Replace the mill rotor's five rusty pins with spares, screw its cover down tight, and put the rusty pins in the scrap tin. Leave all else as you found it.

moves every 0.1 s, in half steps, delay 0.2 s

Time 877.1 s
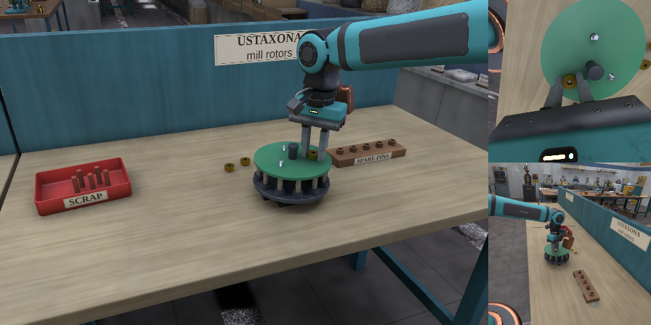C529 R539600435500600500419500559026

R501498497500654500500
R499498498500652500500
R499498498500652500500
R499498498500648500510
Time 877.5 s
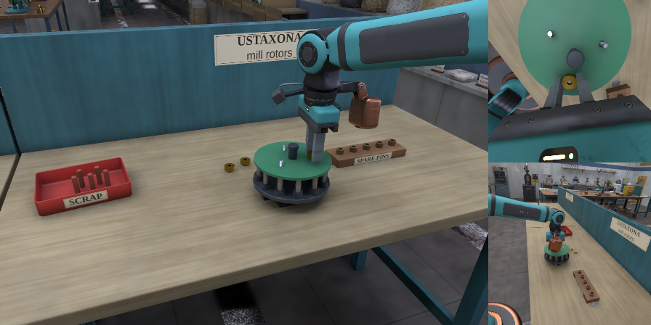C529 R539600435500600500478500598026

R499498498500580500507
R499498498500492500500
R501498497500412500500
R501498497500368500500
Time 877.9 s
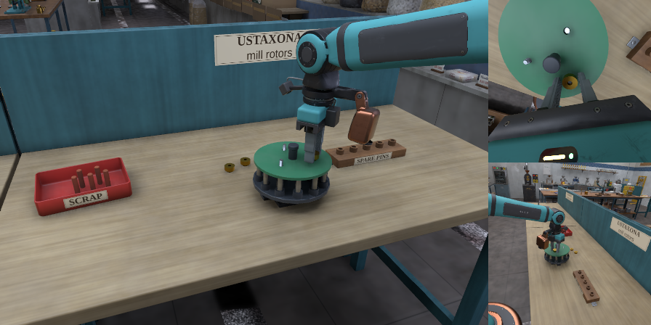C529 R538600435500600500551500586033

R501498497500352500500
R502498499500348500500
R502498499500346500500
R502496499500346500500
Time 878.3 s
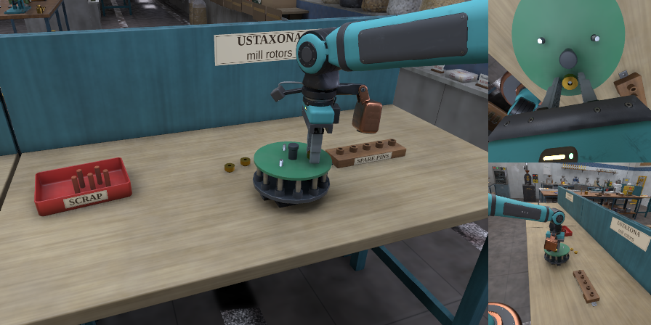C529 R538600435500600500490500599033

R501496497500346500500
R501496497500348500500
R501498497501348502500
R502498499501348502500
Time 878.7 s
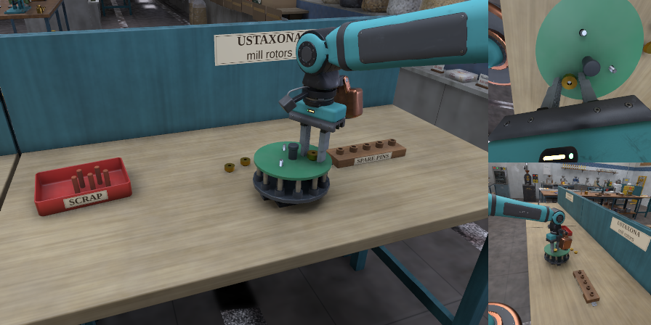C529 R538600435500600500420500561033

R502498499501346502500
R502498499500346500500
R501498497500346500500
R501498497500348500500
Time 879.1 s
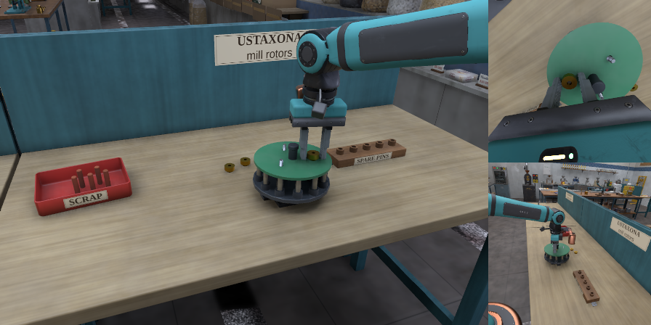C529 R539600435500600500401500484033

R501498497500348500500
R502496499500348500500
R502496499500346500500
R502496499500346500500
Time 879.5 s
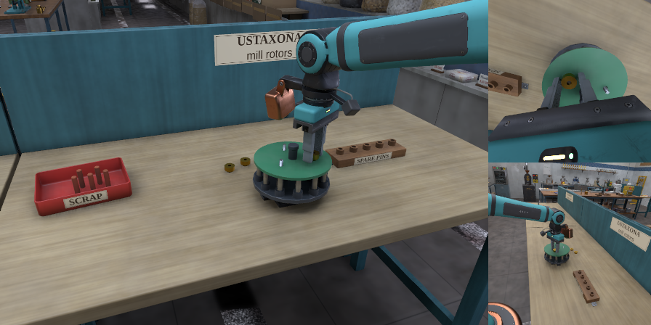C529 R538600435500600500444500417033

R501498497500346500500
R501498497500348500500
R501498497498348501500
R502498499498348501500
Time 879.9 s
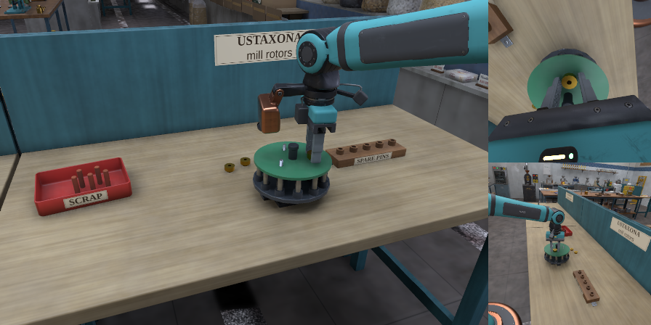C529 R539600435500600501522500402033

R502498499500346500500
R500498500500346500500
R502498499500346500500
R500496500499348498500
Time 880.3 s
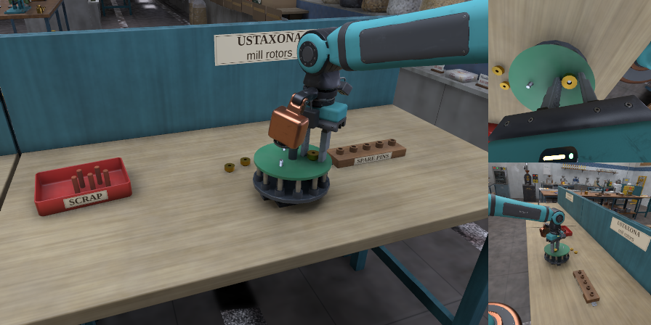C529 R539600435500600500586500449033

R502498499500362500500
R501498497500402500500
R501498497500444500500
hold
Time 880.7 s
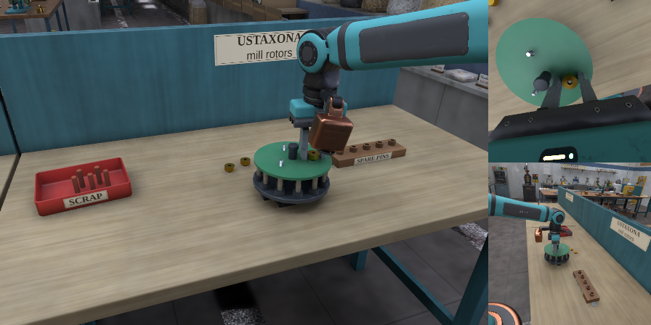C529 R539600435500600500597500524033

hold
hold
hold
R501498497500546500467
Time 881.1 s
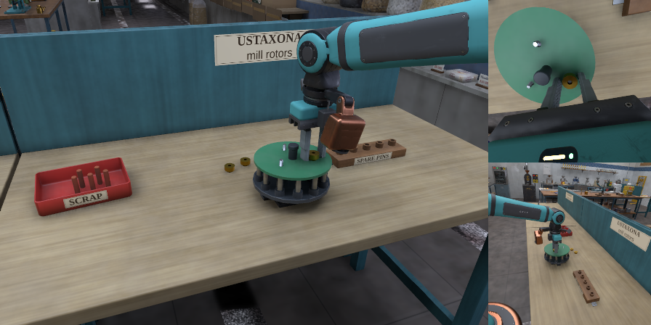C529 R539600435500600500592500540033

R501498497500592500500
R501498497500632500500
R501498497500646500500
R501498497500652500500
R501498497500652500500
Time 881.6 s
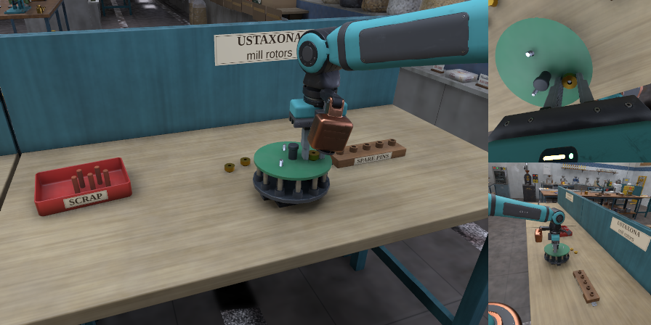C529 R539600435500600500600500506026

R501498497500654500500
R501498497500652500500
R501498497500654500500
R501498497500652500500
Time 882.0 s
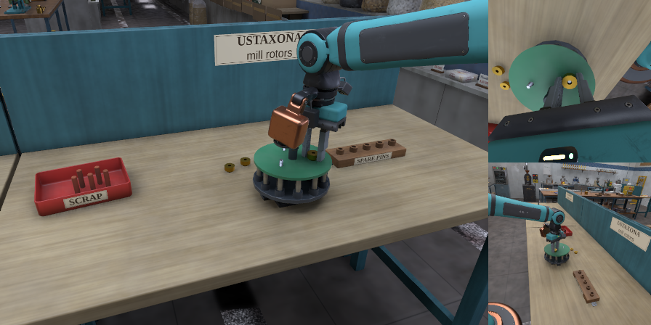C529 R539600435500600500574500432026

R501498497500654500500
R501498497500652500500
R501498497500654500500
R501498497500654500500
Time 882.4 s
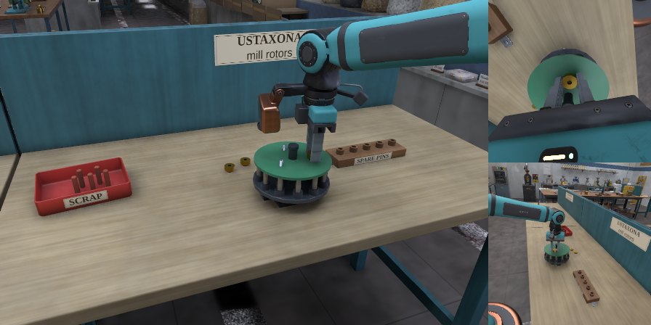C529 R539600435500600500502500400026

R501498497500654500500
R501498497500654500500
R501498497500652500500
R501498497500652500500
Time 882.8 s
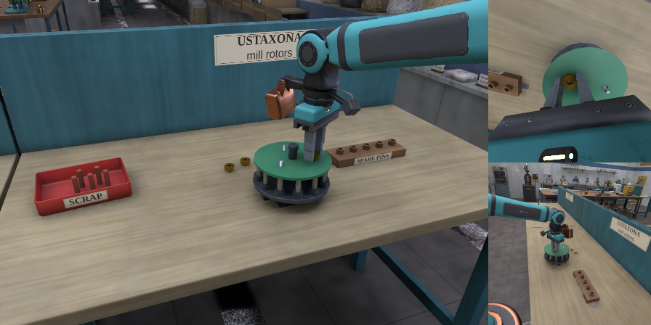C529 R539600435500600500428500430026

R501498497500652500500
R501498497500654500500
R501498497500654500500
R501498497500654500500
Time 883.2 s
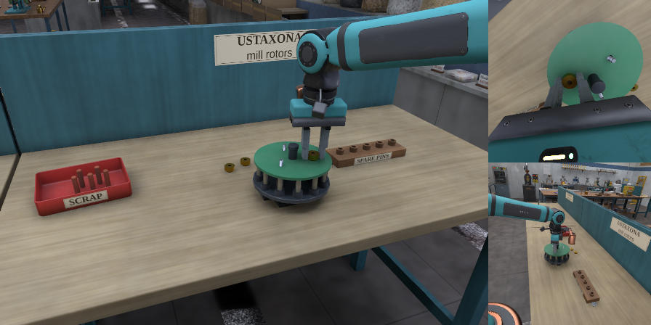C529 R539600435500600500400500504026

R501498497500652500500
R501498497500652500500
R501498497500654500500
R501498497500654500500
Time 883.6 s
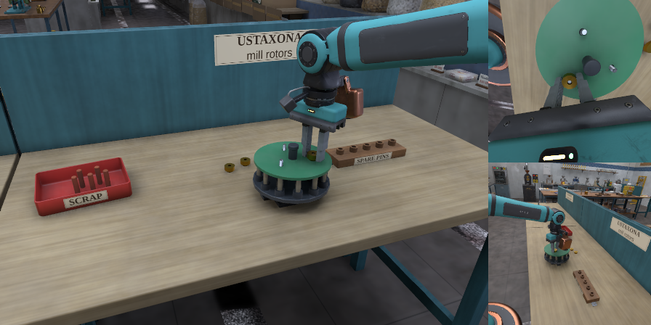C529 R539600435500600500435500576026

R501498497500654500500
R499498498500652500500
R499498498500612500510
R499498498500528500507
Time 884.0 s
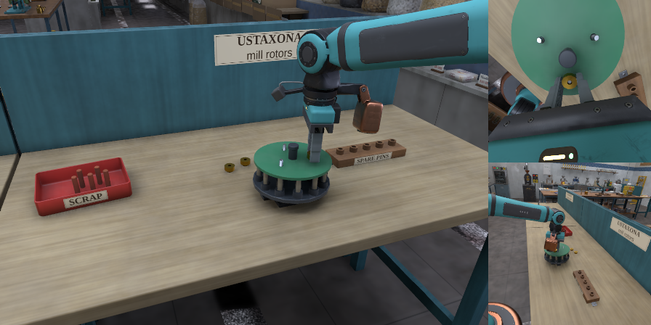C529 R539600435500600500510500599026

R501498497500442500500
R501498497500382500500
R501496497500358500500
R502496499500350500500
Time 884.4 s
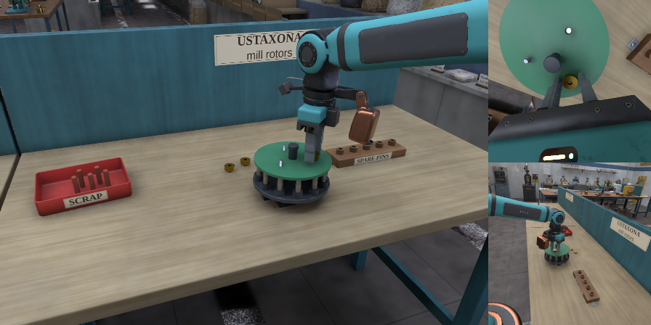C529 R538600435500600500543500590033

R502496499500348500500
R502498499500348500500
R501498497501348502500
R501498497501348502500
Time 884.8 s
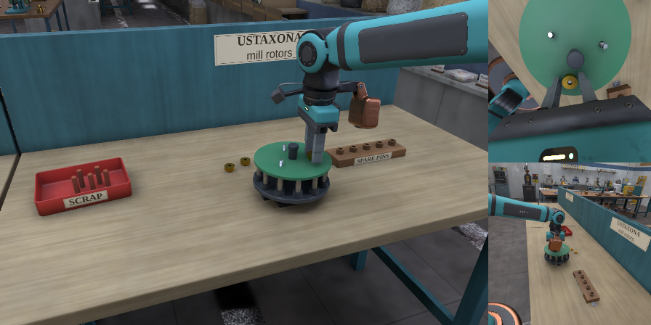C529 R539600435500600500469500595033

R501498497501348502500
R502498499502348499500
R502498499502348499500
R502498499500348500500
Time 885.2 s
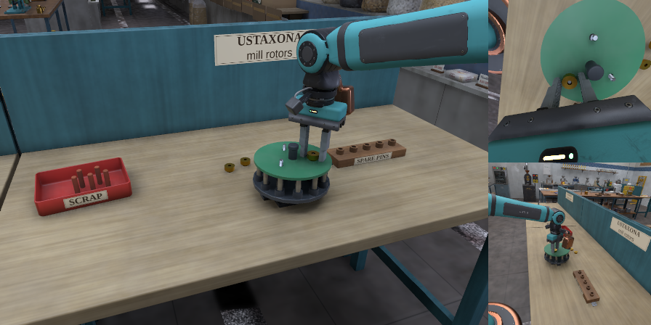C529 R539600435500600500410500543033

R501498497500348500500
R501496497500348500500
R501496497501348502500
R502496499500348500500
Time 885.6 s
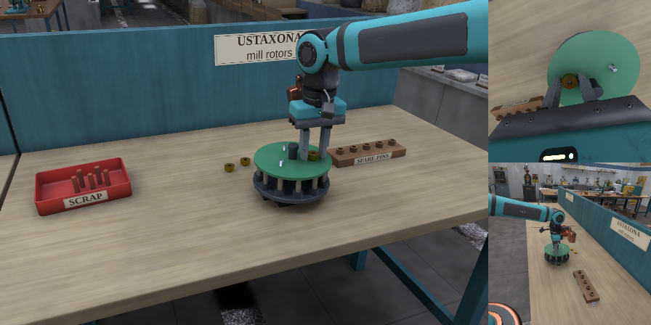C529 R539600435501600500407500464033

R502498499498348501500
R502498499500348500500
R501498497498348501500
R501498497500348500500
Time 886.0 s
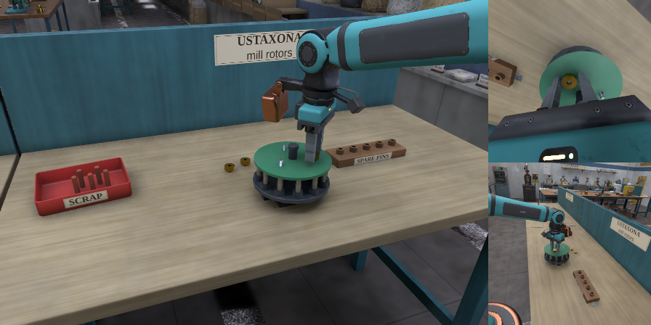C529 R539600435500600500461501408033

R501498497500348500500
R500498500500348500500
R500498500500376500467
R500498500500456500500
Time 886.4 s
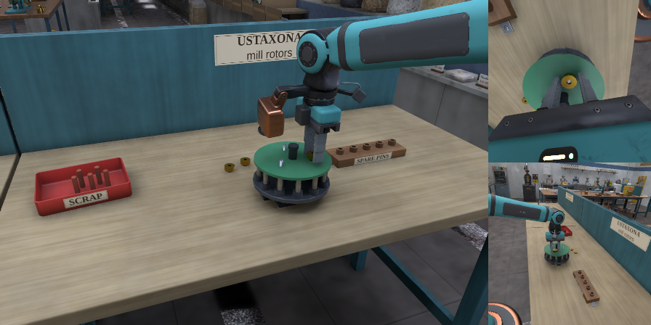C529 R539600435500600500540500408033

R502498499500544500500
R502498499500610500500
R502498499500640500500
R501498497500650500500
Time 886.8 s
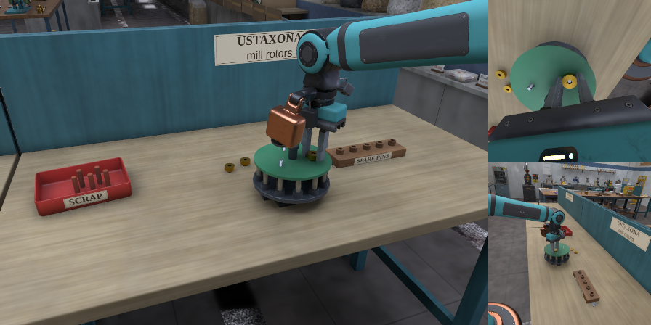C529 R539600435500600500573500432026

R501498497500652500500
R501498497500654500500
R501498497500654500500
R501498497501654502500
